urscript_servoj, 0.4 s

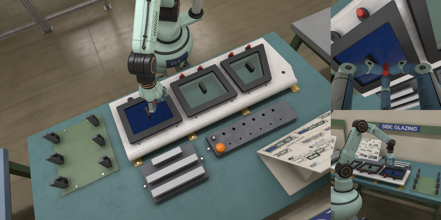R joints 35 15 103 7 54 -67, 374 -260 132, 1 0 -100, 88 48 1, 11, tips 0 -14 131, 12 7 132, -11 6 132. Torso joints 232. Base. Camera 809 -328 866, -46 11 -88, 43 90 -11
servoj([0.6090, 0.2648, 1.8019, 0.1296, 0.9360, -1.1771])
rq_move(236)
set_thumb([0.000, -0.014, 0.131])
set_index([0.012, 0.007, 0.132])
set_middle([-0.011, 0.006, 0.132])
set_torso([0.232])
set_base([0.000, 0.000, 0.0000])

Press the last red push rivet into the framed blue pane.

servoj([0.8222, 0.2454, 1.8602, 0.1554, 0.9264, -1.4061])
rq_move(255)
set_thumb([0.000, -0.006, 0.126])
set_index([0.001, 0.001, 0.123])
set_middle([0.000, 0.000, 0.123])
